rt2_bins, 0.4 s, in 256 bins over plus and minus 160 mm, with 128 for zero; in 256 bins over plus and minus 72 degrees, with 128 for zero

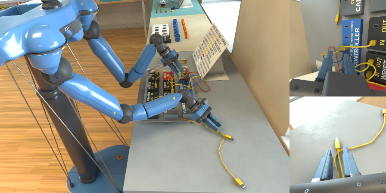R 724 -110 51, 71 -49 -50, -57 -82 0, 25. L 556 209 191, 57 -14 -81, -78 21 -59, 25. Base. Camera 489 -848 807, -12 79 -60, 99 8 -9

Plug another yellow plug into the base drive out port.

0 138 121 124 128 128 128 188 128 128 128 128 128 128 188 128 128 128
